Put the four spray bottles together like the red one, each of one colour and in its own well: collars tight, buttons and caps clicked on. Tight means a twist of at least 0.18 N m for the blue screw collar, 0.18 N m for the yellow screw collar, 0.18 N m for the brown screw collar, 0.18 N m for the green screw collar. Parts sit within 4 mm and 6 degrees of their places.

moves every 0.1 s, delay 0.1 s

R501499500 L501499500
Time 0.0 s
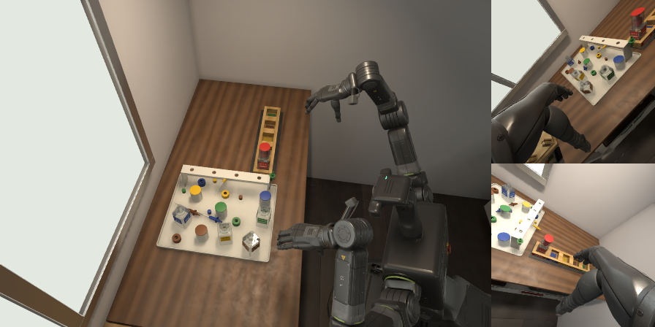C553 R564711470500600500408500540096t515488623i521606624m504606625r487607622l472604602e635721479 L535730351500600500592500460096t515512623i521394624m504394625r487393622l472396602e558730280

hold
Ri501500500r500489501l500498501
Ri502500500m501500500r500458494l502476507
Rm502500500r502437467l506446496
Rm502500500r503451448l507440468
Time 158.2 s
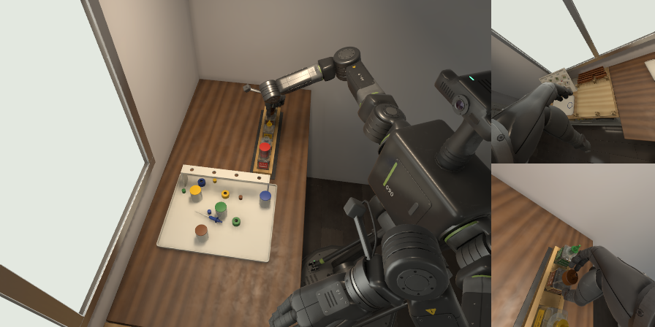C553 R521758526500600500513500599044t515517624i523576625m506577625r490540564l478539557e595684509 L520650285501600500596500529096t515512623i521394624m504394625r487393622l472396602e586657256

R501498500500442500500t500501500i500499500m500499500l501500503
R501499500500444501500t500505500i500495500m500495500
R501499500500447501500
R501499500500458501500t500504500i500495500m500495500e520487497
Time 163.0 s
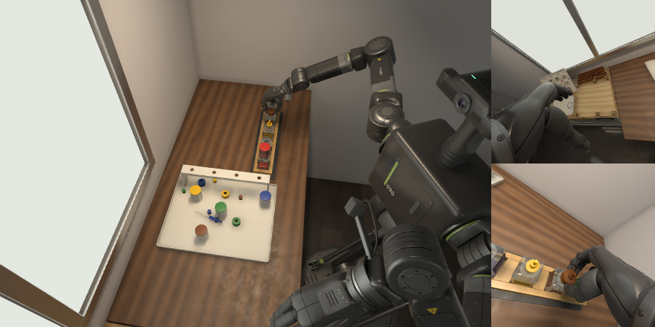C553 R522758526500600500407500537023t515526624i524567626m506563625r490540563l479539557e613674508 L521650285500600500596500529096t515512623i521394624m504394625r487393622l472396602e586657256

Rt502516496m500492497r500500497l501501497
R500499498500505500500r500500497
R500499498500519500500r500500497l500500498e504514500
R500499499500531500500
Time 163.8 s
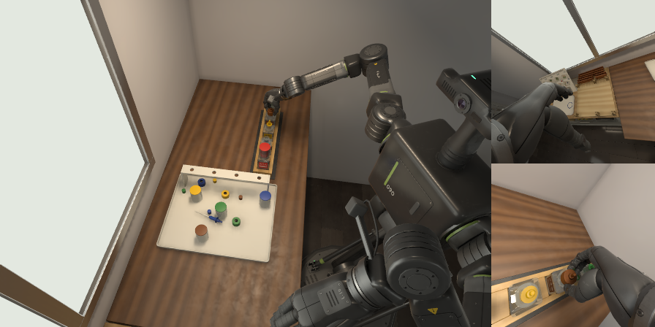C553 R522759526499600499459500591023t515526624i524566626m506562625r490541557l479541552e607682509 L521649285500600500596500529096t515512623i521394624m504394625r487393622l472396602e586657256

R499499499500558499500
R500500498500559499500
R500499498500559499500r499501499
R500499499500558498500
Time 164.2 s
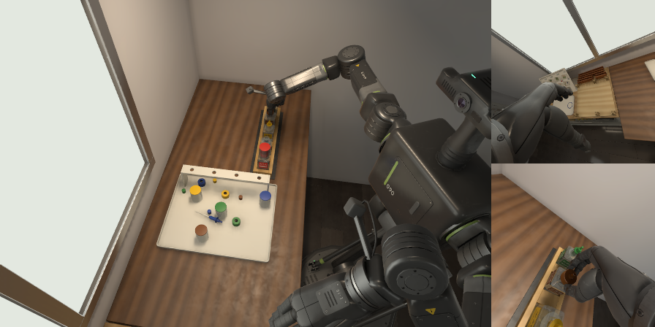C553 R521759526498600500540501592023t515526624i524566626m506563625r490542556l478542551e586682509 L520650285500600500596500529096t515512623i521394624m504394625r487393622l472396602e586657256

R500499499500559498500t502511497i499493498m500496498
R501499499500559499500t500503500i500498500m500499500r501500500
R501499498500551500500t500499500i500501500m500501500
R501498498499532500500t501499500i500502500m500501500
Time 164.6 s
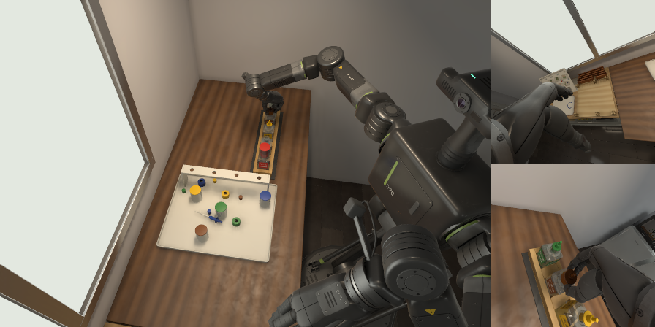C553 R521759526500600501594500535025t513525625i524567626m506564626r491542556l478542551e569681504 L520650284500600500596500529096t515512623i521394624m504394625r487393622l472396602e586657256

R501499499499506500500t501499500i500502500m500502500
R501499500500475500500t501498500i500503500m500503500
R501499499500452500500t501494500i500506500m500509500r499499502l500499501
R501498498500443500500t501493500i500507500m500511500r500497503l501497503e539504511
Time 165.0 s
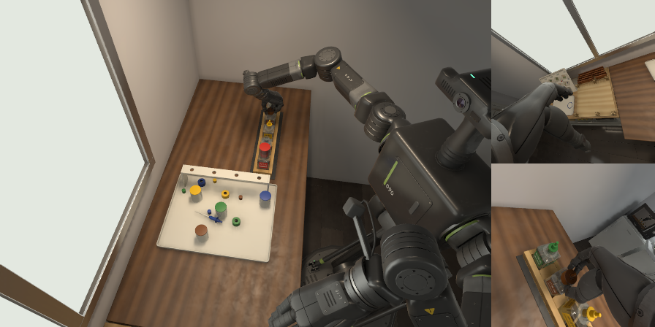C553 R521759526500600500582500557033t514522625i524571626m506568626r491542557l478541551e573681505 L520650285501600500596500529096t515512623i521394624m504394625r487393622l472396602e586657256

R501498498500442500500r500499506l500498505
R501499499500442500500t500498500r500500504l500499503e549507509 Le498500501
R501499499501442500500r500499503l500500502 Le502497499
R500499498500443501500r500499503l500500502
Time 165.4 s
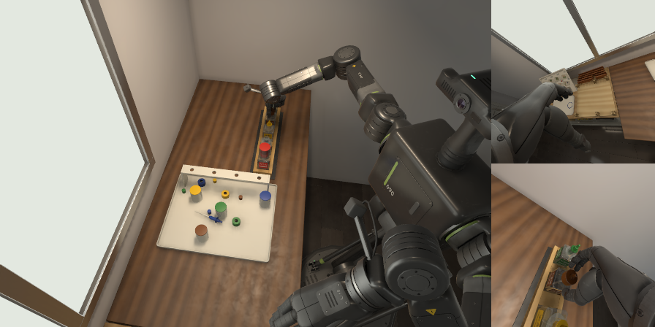C553 R521759526500600500513500599044t515517625i524576626m506576626r491540562l478539556e592684509 L520650285500600500596500529096t515512623i521394624m504394625r487393622l472396602e586657256

R501499499500442500500
R501498499500442501500l500500502e549495498
R501499499500444501500t500505500i500495500m500496500r499501502l501500503
R501499499500451501500t500506500i500494500m500494500
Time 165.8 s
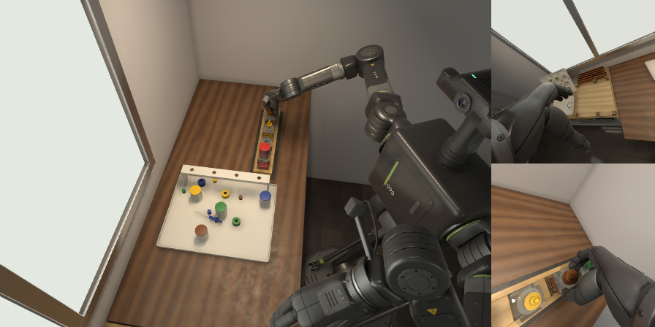C553 R522759525501600500436501577042t515518625i524575626m506576626r490540565l479539558e611681509 L521650285500600500596500529096t515512623i521394624m504394625r487393622l472396602e587656256

R500499500500458501500i500493500l500500501e511483498
R499499501499466501500t500505500i500493500m500494500
R498498501499480501500t500505500i500493500m500494500e494480500
R499498500500492501500t500505500i500493500m500494500
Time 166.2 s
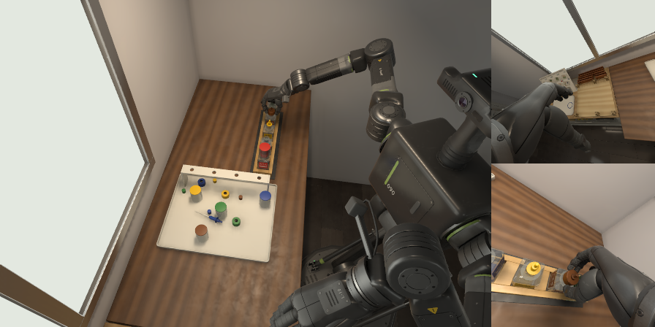C553 R522759525500600500407500538027t515524625i524566626m506568626r490540566l478539560e613673508 L520650285500600500596500529096t515512623i521394624m504394625r487393622l472396602e587656256

Rt500500499i500498500m500497500
Rt500506498i499496498m500498498r500500499
R500499500t501513497i499494498m500496498r500500497l501500498
Rt501519495i499492497m500494497
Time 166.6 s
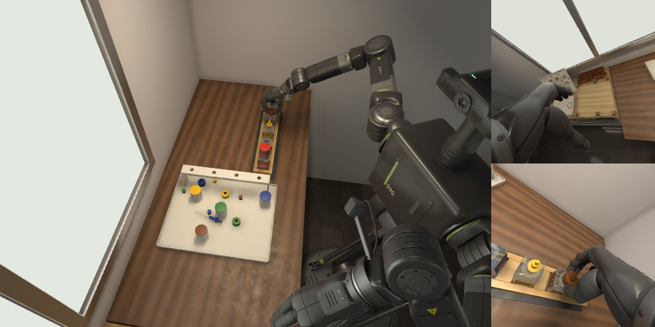C553 R522758525500600500407500536025t515525624i524564626m506566625r490540565l479539559e613673508 L521650285500600500596500529096t515512623i521394624m504394625r487393622l472396602e587656256

Rt501517496m500493498r500500497l501501497
Ri498491497r500500497
Rr500500497l501500498
R500499498500505500500r500500497l500500498
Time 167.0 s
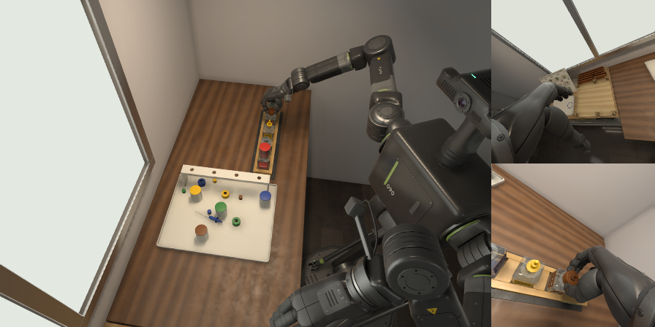C553 R522759526500600500407500536024t515526624i524564625m506566625r490540561l479540556e613673508 L520650285500600500596500529096t515512623i521394624m504394625r487393622l472396602e587656256

R500499498500518499500e504513500
R500499499500530499500t502516496i499491498r500501497l500500498
R500499499500539500500
R500499499500547500500m500492497r500501498l500501498
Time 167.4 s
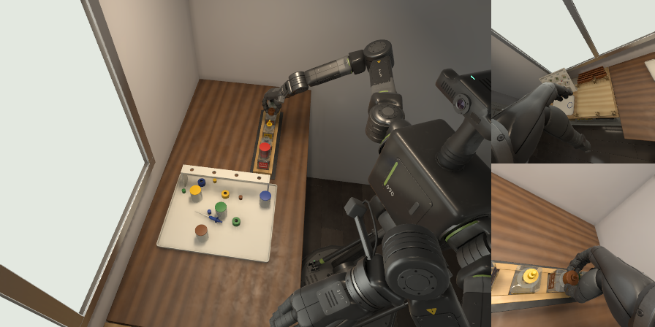C553 R522759525500600500426500568024t514526624i524564626m506566625r490541558l479540553e612678509 L521650285500600500596500529096t515512623i521394624m504394625r487393622l472396602e586657256

R499499499500555500500e467514504 Le499500500
R499499499500557500500
R499499499501558499500t503516496r500501499l500501499
R500500499500558498500
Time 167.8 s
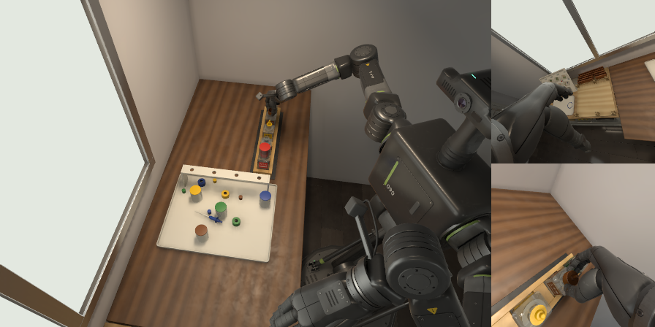C553 R522759526499600500498500600024t514526624i524564626m506566625r490541557l478541552e597682510 L520650285500600500596500529096t515512623i521394624m504394625r487393622l472396602e586657256

R500500498500558499500
R500499498500558499500r500501499
R500499498499559499500t502511497i499494498m500495498
R500499498499559499500t501503499i500498499m500498499
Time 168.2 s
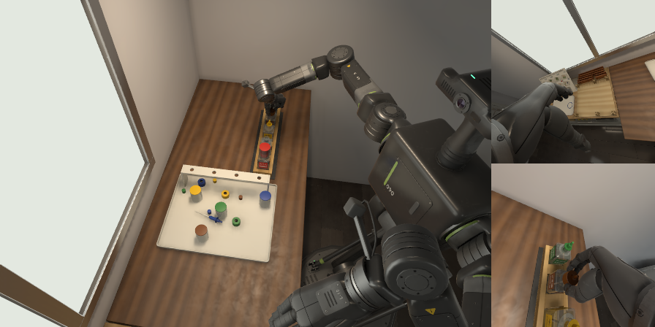C553 R521759526499600500572500569024t515526624i525564626m506566625r490542556l478542551e576682506 L520650285500600500596500529096t515512623i521394624m504394625r487393622l472396602e586657256

R500499498500554500500t500499500i500501500m500501500r500499501
R500498498500534500500t500499500i500502500m500501500
R501498499500508500500t500499500i500502500m500502500
R502499500500477500500t500498500i500502500m500502500
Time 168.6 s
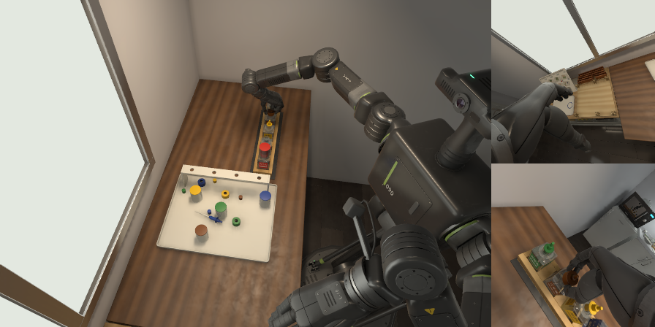C553 R521759525500600500596500527028t514524624i525566626m506568626r490542557l478542551e567682503 L520650285501600500596500529096t515512623i521394624m504394625r487393622l472396602e586657256

R502499500500454500500t501494500i499508500m500506500r500500502l500499501
R502498499500443500500t501493500i499510500m500508500r500498503l501498503
R501498499500441500500t500496500m500506500r500499505l500499502e544505511 Le498500501
R501499499500441500500t500498500l501499505
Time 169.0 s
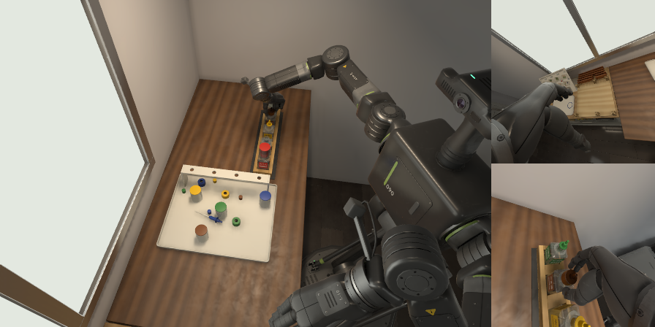C553 R522759526500600500553500585043t515518624i524576626m506576626r490540560l478540554e581682508 L520650284501600500596500529096t515512623i521394624m504394625r487393622l472396602e586657256

R500500498500443500500r500500503
R501499499500442500500r500500502l500500503
R500498499500442501500r500500502l500500502e553498501
R501498500500442501500r500500502l500500502 Le502496500
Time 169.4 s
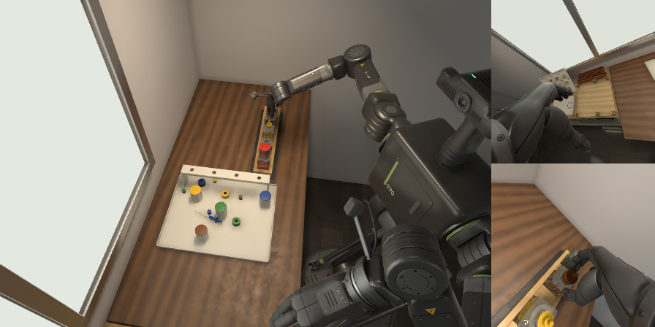C553 R521759525501600500474500597044t515517624i524577626m506576626r490540564l478540558e602682510 L520650285500600500596500529096t515512623i521394624m504394625r487393622l472396602e586657256

R501499500500444501500t500504500i500496500m500496500r500500502
R501499500500452501500t500505500i500494500m500494500
R500499500499460501500i500494500e515486497
R499498500499465501500t500504500i500494500m500494500
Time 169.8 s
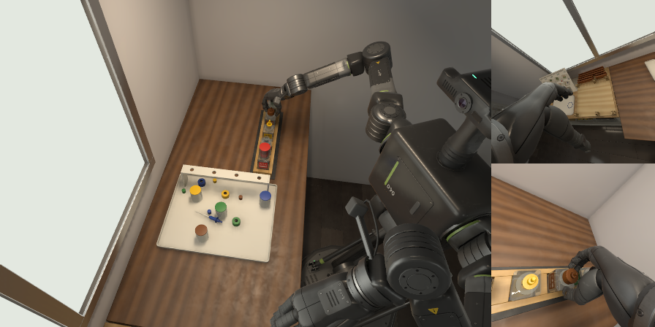C553 R522759525501600500417501556035t515521624i524571626m506571626r490540566l478539559e613677508 L521649285500600500596500529096t515512623i521394624m504394625r487393622l472396602e587656256

R499498500500476501500t500504500i500494500m500494500
R499498500500489501500t500504500i500493500m500494500
R499499499t500504500i500493500m500494500
R500499499500500500500t500502499i499498499m500498499
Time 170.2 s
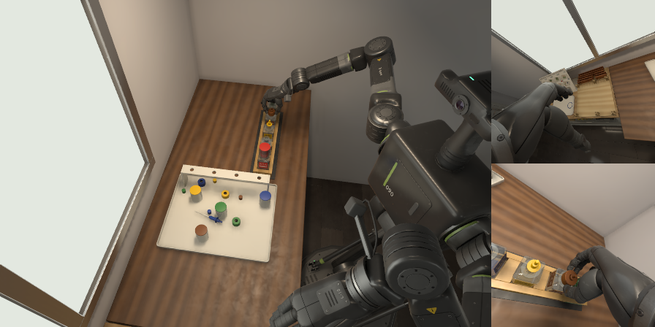C553 R522759525500600500407500537027t515523625i524565626m506565626r490540566l478539559e613674508 L520650285500600500596500529096t515512623i521394624m504394625r487393622l472396602e586657256

Rt501509498i499496498m500497498r500500499l501500499
Rt501515496i499494497m500495497r500500497l501500497
Rt501517496i499492498m500493497
Rr500500497l500500497
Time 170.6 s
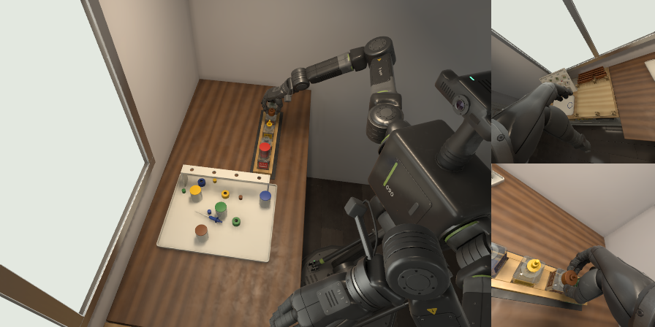C553 R522759525500600500407500537025t515525624i524565625m507565625r490540563l479540557e613674508 L520650285500600500596500529096t515512623i521394624m504394625r487393622l472396602e586657256

R500499499500501500500r500500497
R500499499500512500500l500500498e504510500
R500499499500526500500r500500497l500501498
R499499499500535500500
R499499499500543500500r500501497l500501498e486518503
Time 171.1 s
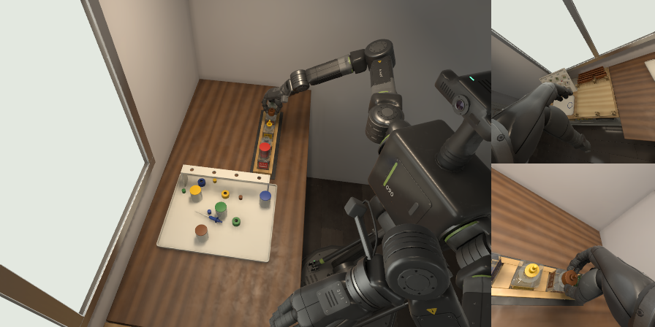C553 R522759526500600500418500558025t514525624i524565625m507565625r491540559l479540554e614679508 L521650285500600500596500529096t515512623i521394624m504394625r487393622l472396602e586657256

R499499499500552500500
R499499499500558499500
R499500499500558499500t504515497r499501499l500501498e450506502
R499499498500558499500
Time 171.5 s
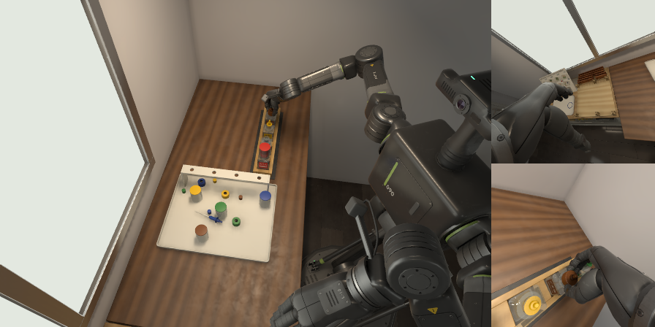C553 R522759526499600499478501598025t514525624i524565625m507565625r491541557l478541552e599683510 L521650285500600500596500529096t515512623i521394624m504394625r487393622l472396602e586657256

R500499498500559499500
R500499498500560499500t503515496m499492497r500502499
R501499498500560499500t503514497m499493498r500501500
R501499498499559499500t501506499i499497499m500497499
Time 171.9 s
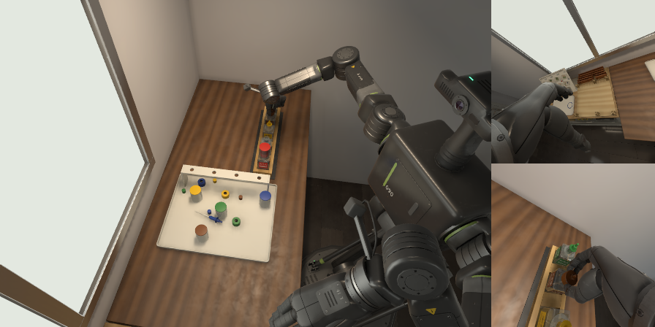C553 R521759526499600500558500581025t515525624i524565626m506565625r490543556l478542551e578683507 L520650285500600500596500529096t515512623i521394624m504394625r487393622l472396602e586657256

R501499499499557499500t500499500i500501500m501500500r500499500
R500499499500541499500t500499500m501501500r500499500
R500498498500519500500t500499500i500502500m500502500
R501498498500489500500t500498500i500502500m500502500
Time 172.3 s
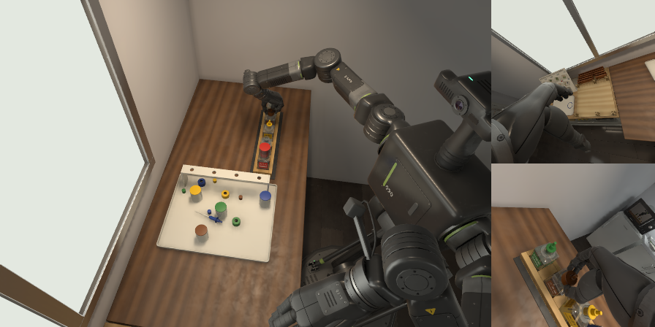C553 R522759526500600501596500526028t514523624i524566626m507567626r490542556l478542551e567683503 L520650285500600500596500529096t515512623i521394624m504394625r487393622l472396602e586657256

R501499499500462500500t500496500i500504500m500504500
R501499500500446500500t501493500i500509500m500509500r500499504l501498502
R501499500500442500500t501496500l501498505e542505512 Le500500500
R501499499500442500500r500499507l500499504
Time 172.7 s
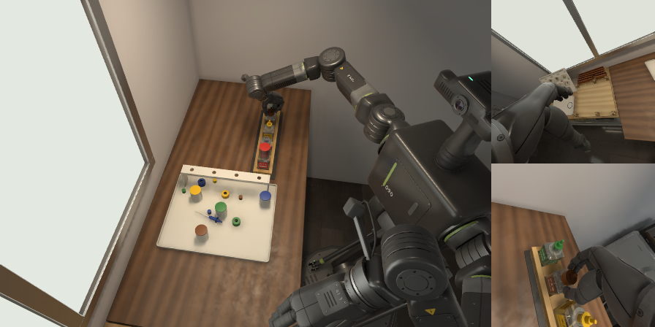C553 R522759526500600500569500573040t515518624i524573626m507574626r490541558l479540552e580683507 L520650284501600500596500529096t515512623i521394624m504394625r487393622l472396602e586657256

R500499498500442500500m499501500l499501504
R501499499500442500500r500500504l500499504
R501499499500442501500r500500502e554499501
R501499499500443501500r500500502l501499502
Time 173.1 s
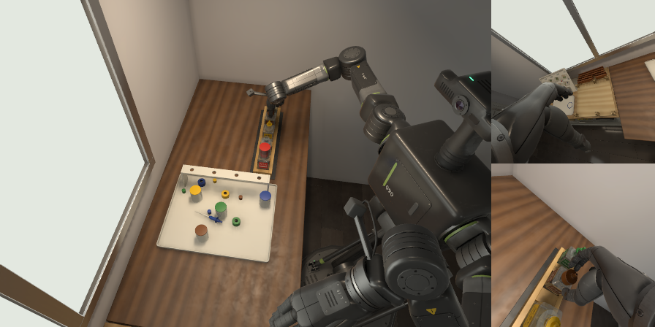C553 R522759525501600500492500600044t515517624i524576626m506576626r490540565l478539558e600684510 L520650285500600500596500529096t515512623i521394624m504394625r487393622l472396602e586657256

R500498499500443501500t500501500i500498500m500498500l501500501e544493496
R500498500500448501500t500505500i500494500m500494500
R500499500500455501500l500500501
R500499500499460501500t500504500i500494500m500494500
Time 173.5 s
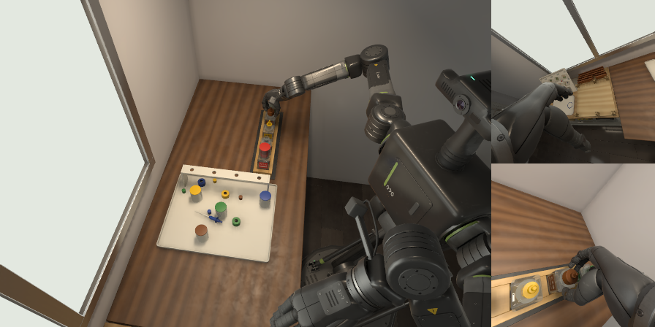C553 R522759525501600500424500565037t515520624i524572626m506573626r490540566l479539559e614679508 L521650285500600500596500529096t515512623i521394624m504394625r487393622l472396602e586657256

R499498500500473501500t500504500i500494500m500494500
R499497501500487501500t500504500i500494500m500494500e494486500
Rt500504500i500493500m500494500
Rt500501499i499498499m500499499
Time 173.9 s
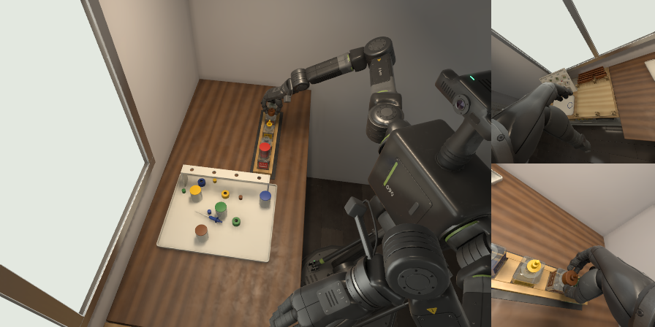C553 R522759525500600500407500536027t515524625i524566626m506566626r490540566l479539560e612673508 L520650285500600500596500529096t515512623i521394624m504394625r487393622l472396602e587657256

Rt500508498i499496498m500497498r500500499l500500499
Rt501514497i499494498m500495498r500500497l501500497
Rt501517496i499492498m500493497
Rr500500497l501501497
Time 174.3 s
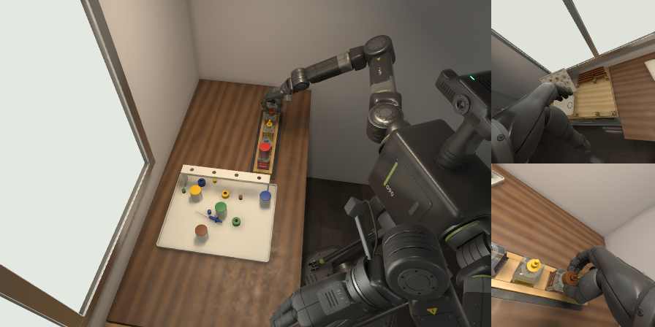C553 R522759526500600500407500537025t515525624i524565625m506565625r490540564l479539558e612673508 L521650285500600500596500529096t515512623i521394624m504394625r487393622l472396602e587657256

Ri498491498m500492497r500500497
R500500498500510500500r500500497l500500498e504510500
R500500498500525500500r500500497l500500498
R500499499500535500500
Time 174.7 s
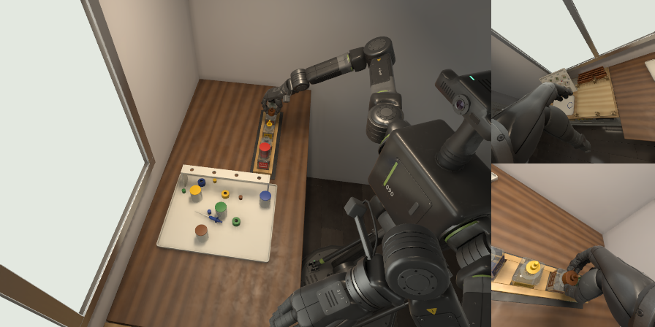C553 R522759525500600500414500551024t515525624i524564626m506565625r490540560l479540554e614676508 L520650285500600500596500529096t515512623i521394624m504394625r487393622l472396602e586657256

R500499499500543500500r500501497l500501498
R499499499500551499500
R499499499501556499500e460513504
R499499499501559499500t502516496r499501498l500501498
